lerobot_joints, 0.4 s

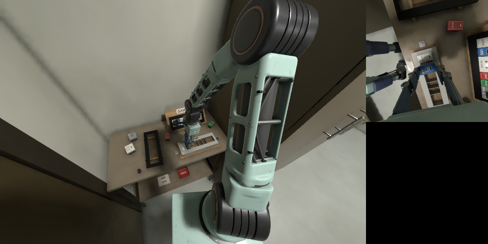R joints 11 29 22 127 -15 27 -84, 399 71 93, -2 6 -100, 96 27 0, 49. Torso joints 371. Base. Camera -2 130 725, 66 -4 -75, -7 -100 0
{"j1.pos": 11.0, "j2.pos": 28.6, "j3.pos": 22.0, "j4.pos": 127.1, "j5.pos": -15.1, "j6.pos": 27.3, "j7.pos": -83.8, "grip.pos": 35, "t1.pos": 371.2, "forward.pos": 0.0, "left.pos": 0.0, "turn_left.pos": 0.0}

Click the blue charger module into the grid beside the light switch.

{"j1.pos": 9.2, "j2.pos": 31.6, "j3.pos": 20.0, "j4.pos": 127.0, "j5.pos": -16.9, "j6.pos": 24.3, "j7.pos": -82.3, "grip.pos": 29, "t1.pos": 371.2, "forward.pos": 0.1, "left.pos": 0.0, "turn_left.pos": 0.0}
